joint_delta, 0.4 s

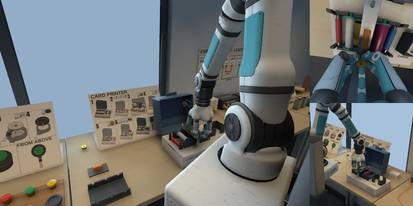R joints 39 5 142 0 32 114, 310 -203 138, 0 0 -100, -89 -46 0, 19, tips 0 -18 146, 16 -7 146, 12 12 146, -9 15 146, -17 -4 146. Torso joints 676. Base. Camera -18 434 567, 64 -67 -37, -72 -69 1

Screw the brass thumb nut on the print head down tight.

R500499501499501646483t501523486i473519478m473480477r513471477l533498478 B500500500
